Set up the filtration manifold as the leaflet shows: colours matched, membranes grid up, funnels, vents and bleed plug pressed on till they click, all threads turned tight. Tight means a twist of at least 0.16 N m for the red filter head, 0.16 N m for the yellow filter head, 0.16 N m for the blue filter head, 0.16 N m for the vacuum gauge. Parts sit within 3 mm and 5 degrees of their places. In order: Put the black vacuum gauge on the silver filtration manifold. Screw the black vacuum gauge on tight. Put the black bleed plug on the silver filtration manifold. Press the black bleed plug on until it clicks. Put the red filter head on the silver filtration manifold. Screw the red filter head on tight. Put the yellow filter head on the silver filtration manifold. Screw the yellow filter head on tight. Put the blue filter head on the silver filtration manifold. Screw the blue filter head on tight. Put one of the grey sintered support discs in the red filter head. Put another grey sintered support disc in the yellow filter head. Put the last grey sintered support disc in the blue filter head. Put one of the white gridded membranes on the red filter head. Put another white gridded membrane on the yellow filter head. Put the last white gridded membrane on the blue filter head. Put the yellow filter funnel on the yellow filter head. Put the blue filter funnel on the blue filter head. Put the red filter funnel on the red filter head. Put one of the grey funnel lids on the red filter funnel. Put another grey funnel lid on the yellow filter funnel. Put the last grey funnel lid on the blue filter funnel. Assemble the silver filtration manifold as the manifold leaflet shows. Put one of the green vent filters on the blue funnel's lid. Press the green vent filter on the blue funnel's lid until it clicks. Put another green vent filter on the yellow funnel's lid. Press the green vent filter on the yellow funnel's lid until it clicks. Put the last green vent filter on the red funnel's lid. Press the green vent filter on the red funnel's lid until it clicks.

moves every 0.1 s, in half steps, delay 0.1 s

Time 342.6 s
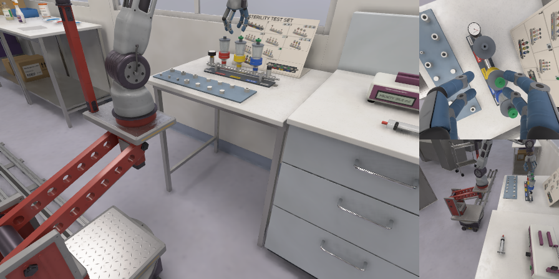C534 R535553572500598521585488552051t518466647i518533646m482533649r482467647e461475500

R559470379491504493500
R558488371489504492500
R557498367489504494500
R553506364487504494500
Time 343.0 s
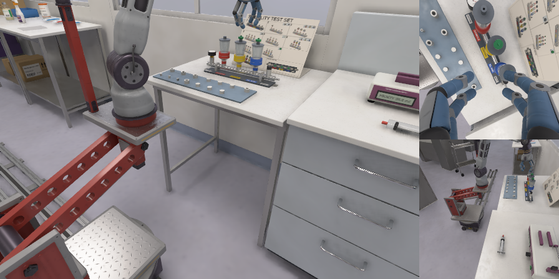C534 R546548547506599516585487551051t518466647i518533646m482533647r482467647e460474492

R549512363487506494500
R541518362487506494500
R537522362486506496500
R531528363484504498500
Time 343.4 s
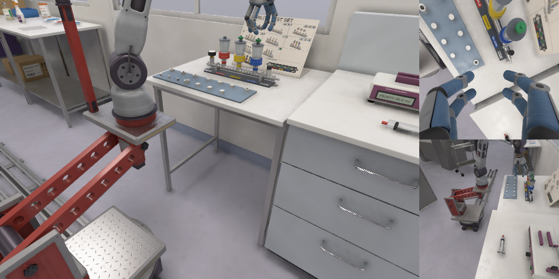C534 R556550519509599508587488548051t518466647i518533646m482533647r482467647e461473485

R529530363484504500500
R521534362484504500500
R517538361484504502500
R511540360484504502500
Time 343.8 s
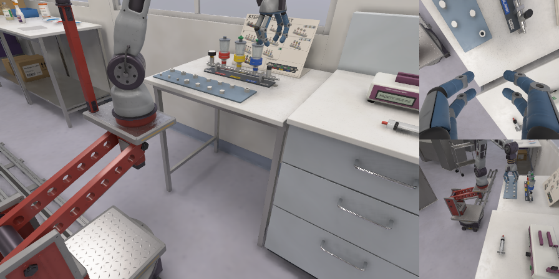C534 R561557488509600496588494547051t518466647i518533646m482533647r482467647e464474480

R507546362483504504500
R501548363483504506500
R497554364483502506500
R492556366483502508500
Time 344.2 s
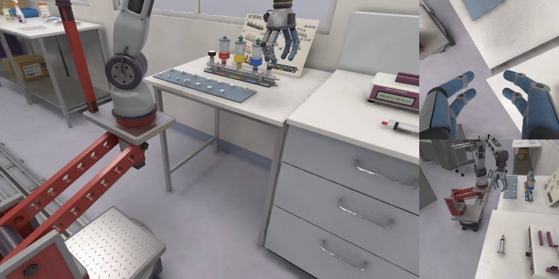C534 R562565463506599487589501545051t518466647i518533646m482533647r482467647e468475474

R488560369482500510500
R485566373482498512500
R479570374484498510500
R477574378484498512500
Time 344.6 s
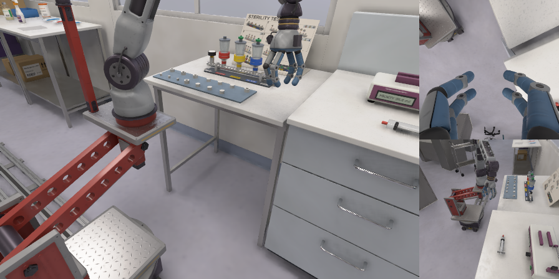C534 R559577437499597476589512545051t518466647i518533646m482533647r482467647e475479466

R474580381484496514500
R473588387486494514500
R471594391488492514500
R468602399488490516500
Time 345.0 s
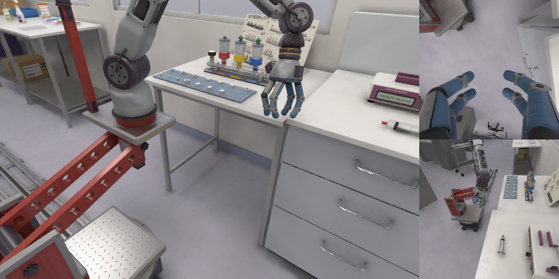C534 R553594413491594468586524546051t518466647i518533646m482533647r482467647e484485457

R468610409488490516500
R469618419490488517500
R469626429492484517500
R470632441494482515500
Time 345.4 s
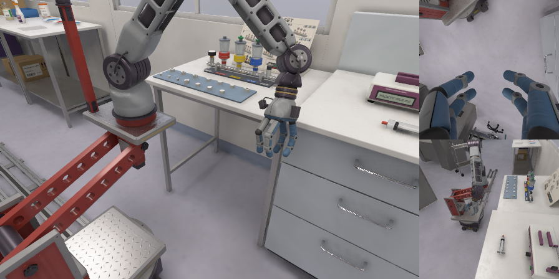C534 R546615395483590461578536550051t518466647i518533646m482533647r482467647e495496446

R472636456496482516500
R474640468498482514500
R474646480500480514500
R473644492502480512500
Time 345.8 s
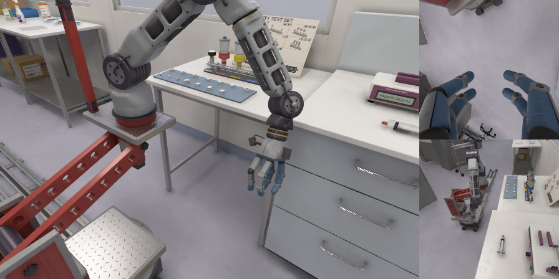C534 R540642386478588457567545559051t518466647i518533646m482533647r482467647e506513437

R471644504505480511500
R468642514507480511500
R462640523507482511500
R460636529507484509500
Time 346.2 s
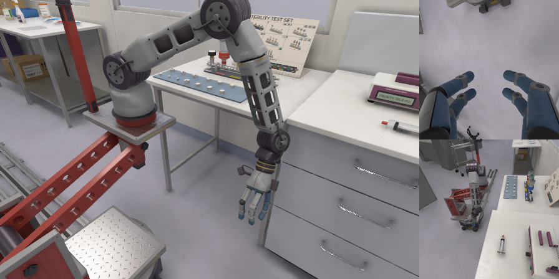C534 R534671387477587457554548569051t518466647i518533646m482533647r482467647e516533431

R457634534509484507500
R450632538511486510500
R444628541511488510500
R440618540509490509500
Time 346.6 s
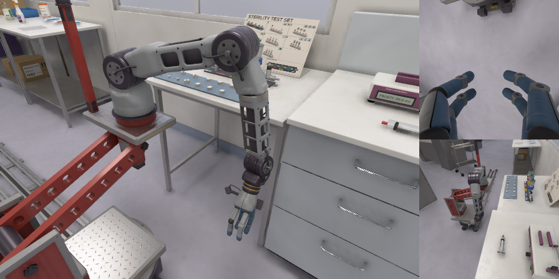C534 R523701396474589461543546578051t518466647i518533646m482533647r482467647e522553429

R440604540507492509500
R453576530507494507500
R476538515
R494508503
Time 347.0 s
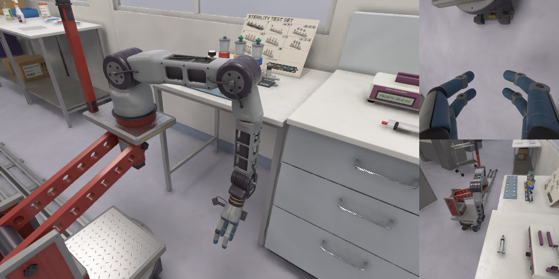C534 R513717402471589464537545581051t518466647i518533646m482533647r482467647e523567429

hold
hold
hold
R500504500
R502510500e500510502
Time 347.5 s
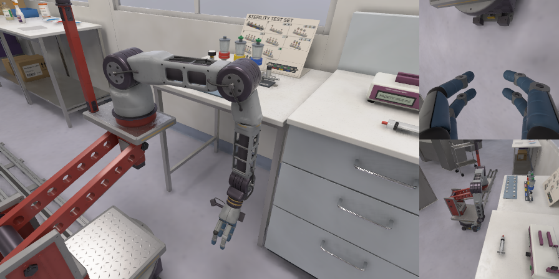C534 R513717402471589464537545581051t518466647i518533646m482533647r482467647e523567429

R502520500
R500528502e502526502
R500532498e502532500
R500544502e504542503
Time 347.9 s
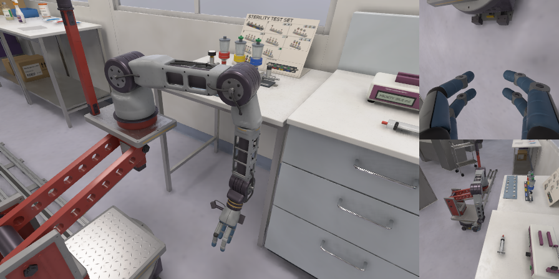C534 R514724402471589464537545581051t518466647i518533646m482533647r482467647e524573429

R500548498e502548500
R500556500e502556500
R500562500e502562500
R500562500e502560500
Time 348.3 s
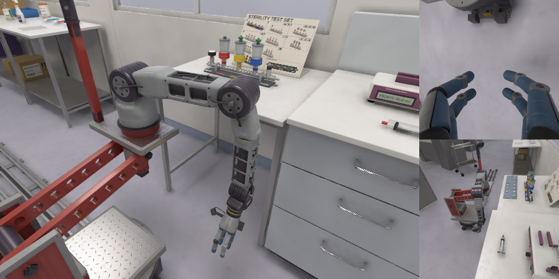C534 R513733402471589464537545581051t518466647i518533646m482533647r482467647e524584429

R500558500e502556500
R500544500e500544500
R500544498e500544500
R498546498e498546500
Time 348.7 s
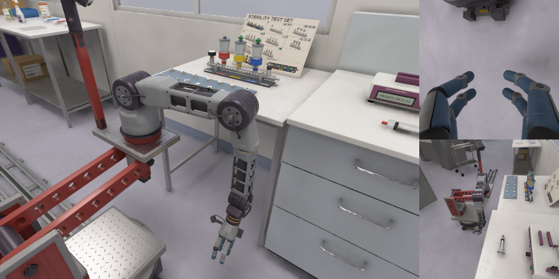C534 R514744402471589464537545581051t518466647i518533646m482533647r482467647e524594429

R498550500e498548500
R500548500e500548500
R500550500e500550500
R498550498e500550500
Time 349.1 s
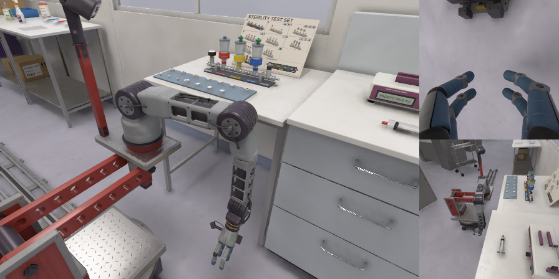C534 R513754402471589464537545581051t518466647i518533646m482533647r482467647e524604429

R498544498e498542498
R500544498e498542498
R500544500e498542502
R500546500e498546502
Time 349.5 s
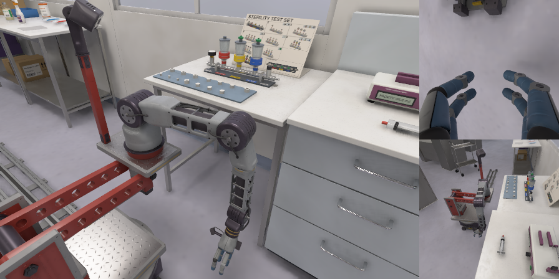C534 R513764402471589464537545581051t518466647i518533646m482533647r482467647e524613428

R500548500e500546502
R500546500e500546502
R498546500e498546500
R500548500e498548500
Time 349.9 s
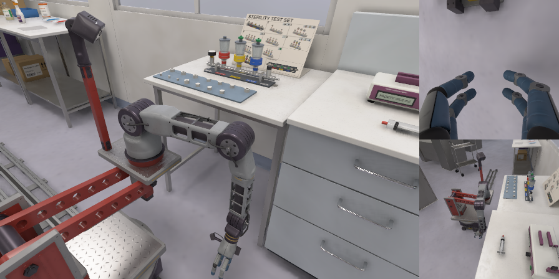C534 R513772402471589464537545581051t518466647i518533646m482533647r482467647e524622428

R500550500e498550500
R500550500e498550500
R500548500e498548500
R500546500e498546500
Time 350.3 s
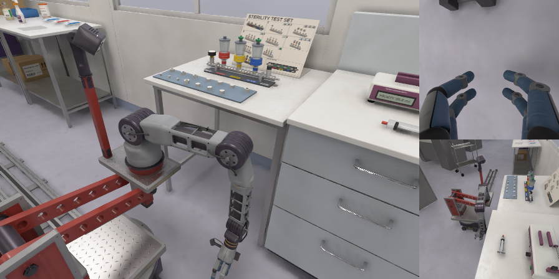C534 R513782402471589464537545581051t518466647i518533646m482533647r482467647e524632428

R500544500e498544500
R498540500e496538497
R500542500e498544502
R500544500e496542501
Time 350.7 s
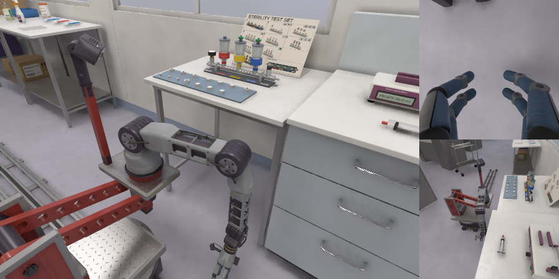C534 R513791402471589464537545581051t518466647i518533646m482533647r482467647e523641428

R502544500e498544502
R500538500e498538502
R502530500e498532502
R500524502e496524501
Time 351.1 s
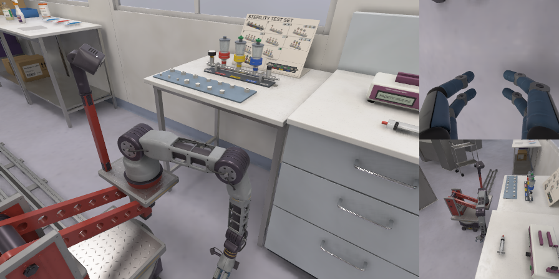C534 R513798402471589464537545581051t518466647i518533646m482533647r482467647e523649428

R500516502
R500508502
hold
hold
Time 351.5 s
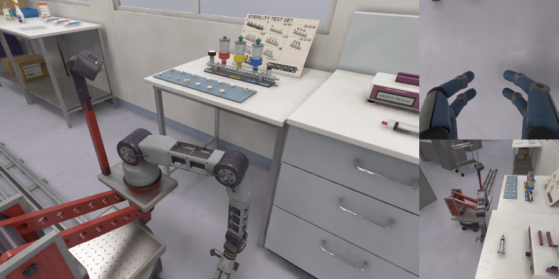C534 R513800402471589464537545581051t518466647i518533646m482533647r482467647e522651429

hold
R495514522493490505500
R492526545487480508500
R496532572483474510500
R507526582479470505500
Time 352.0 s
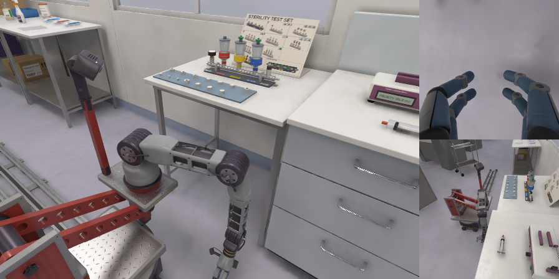C534 R512804409472585455526552581051t518466647i518533646m482533647r482467647e526657439

R520520592478468499500
R531514595479468493500
R543508599482468487500
R548508602484470482500
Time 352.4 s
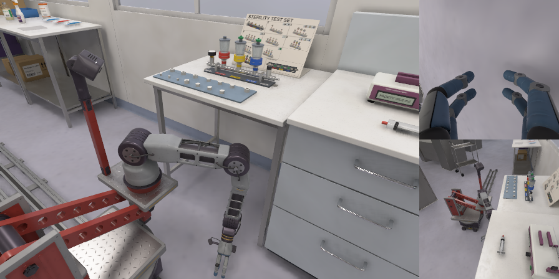C534 R517807425483578440512562578051t518466647i518533646m482533647r482467647e531664466

R552506602489472478500
R554508602491476475500
R555506600496478473500
R555506600500480474500
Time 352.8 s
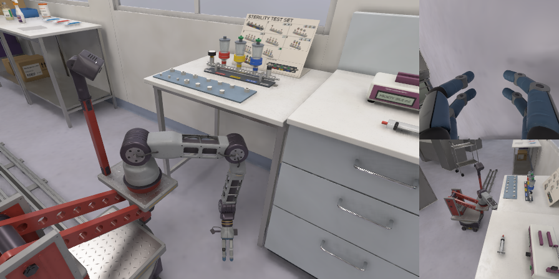C534 R528808445507574433508567574051t518466647i518533646m482533647r482467647e529668491

R555506600504482474500
R555506600504484472500
R553506598508486471500
R553506598510488471500
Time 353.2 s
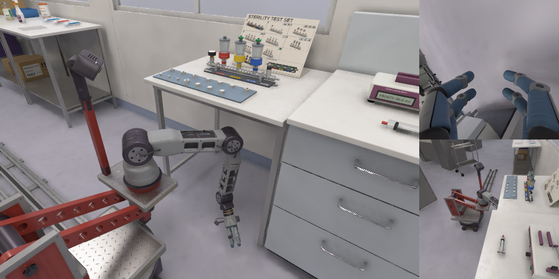C534 R539809465528572436511564576051t518466647i518533646m482533647r482467647e524670508

R553504598512490471500
R555504600514490472500
R555504599518492472500
R557504597520494472500
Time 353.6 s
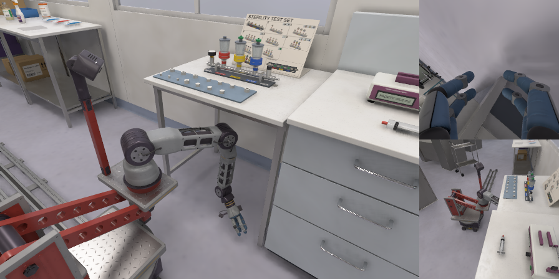C534 R550810485546569444518554582051t518466647i518533646m482533647r482467647e518672520

R560502593524498471500
R562500589526500471500
R563500582528502472500
R563500571528504472500
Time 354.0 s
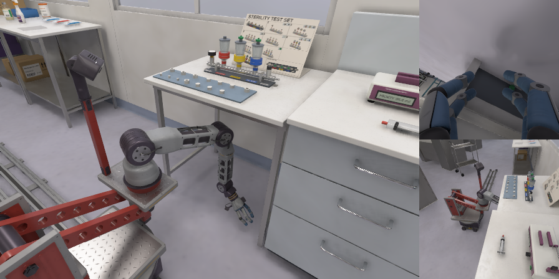C534 R563810504559567456526536590051t518466647i518533646m482533647r482467647e514675526

R561502553530506474500
R557502538532508476500
R550508517531510480500
R538514501529512484500
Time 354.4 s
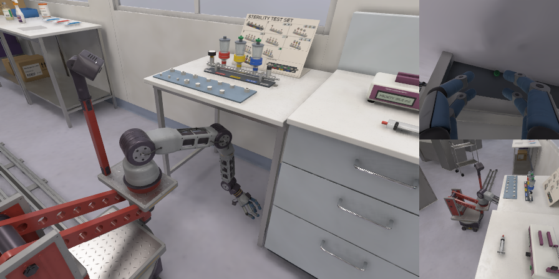C534 R575811514568564465536512593051t518466647i518533646m482533647r482467647e514679525

R521512493518508490500
R508504497
hold
hold
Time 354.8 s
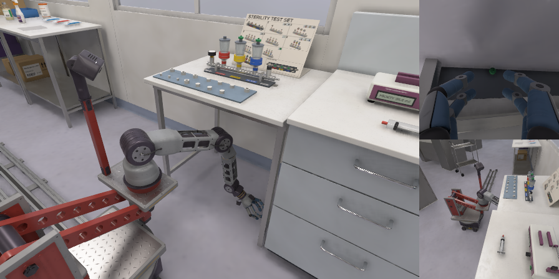C534 R579813514570564469541500591051t518466647i518533646m482533647r482467647e515681522

hold
R497500504 B500500499
R494500511500498500500 B500500497
R491500519 B500500494
R487500524500496500500 B500500491
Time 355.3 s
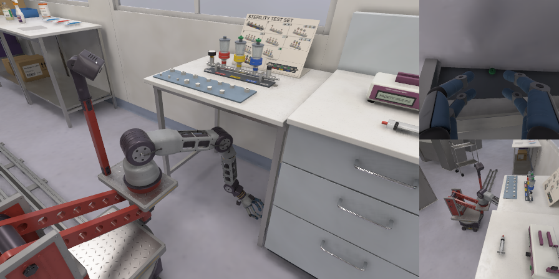C534 R579813514570564468541500591051t518466647i518533646m482533647r482467647e515681523

R484500530500496500500 B500500489
R481502536500494500500 B500500487
R479500542500494500500 B500500484
R475500546500492500500 B500500482
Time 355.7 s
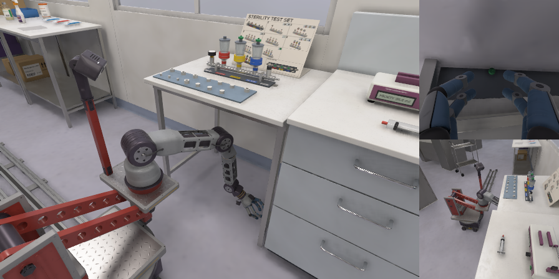C534 R579813514571564469540500591051t518466647i518533646m482533647r482467647e516681523

R471500553502492500500 B500500480
R469500558502492500500 B500500479
R468500562500492500500 B500500478
R467500562500490500500 B500500477
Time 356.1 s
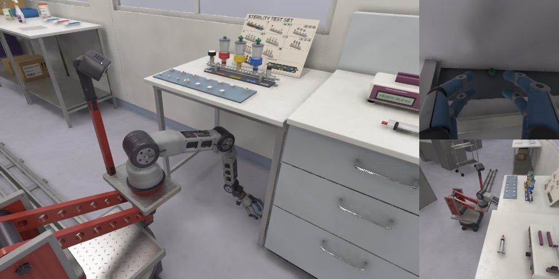C534 R579813514570564469541500591051t518466647i518533646m482533647r482467647e518680523

R464500565500490500500 B500500476
R465500567500490500500 B500500475
R464500570500490500500 B500500474
R463500569500490500500 B500500474
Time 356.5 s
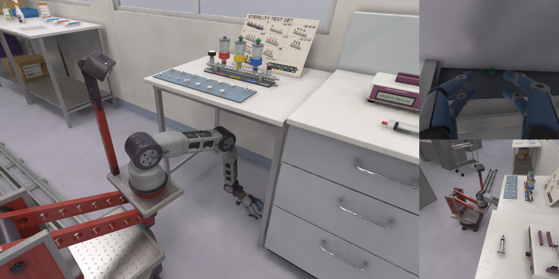C534 R579813514571564469541500591051t518466647i518533646m482533647r482467647e519680523

R462500569500490500500 B500500474
R463500568500490500500 B500500475
R464500567500490502500 B500500476
R467500563500490502500 B500500477
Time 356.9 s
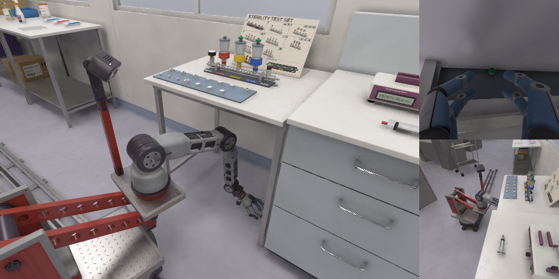C534 R579813514570564469541500591051t518466647i518533646m482533647r482467647e520680523

R468500560500490500500 B500500478
R470502554500492500500 B500500479
R472502550500492500500 B500500480
R477500546500494500500 B500500482
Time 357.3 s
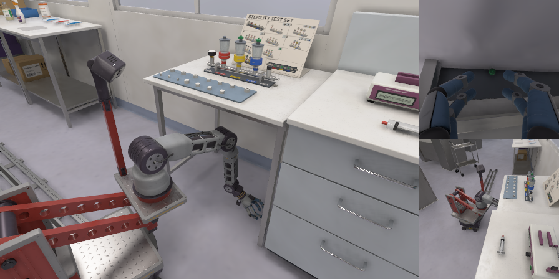C534 R579813514570564469541500591051t518466647i518533646m482533647r482467647e520680522

R478500540500494500500 B500500485
R482500536500494500500 B500500487
R485500529 B500500489
R488500523500496500500 B500500491
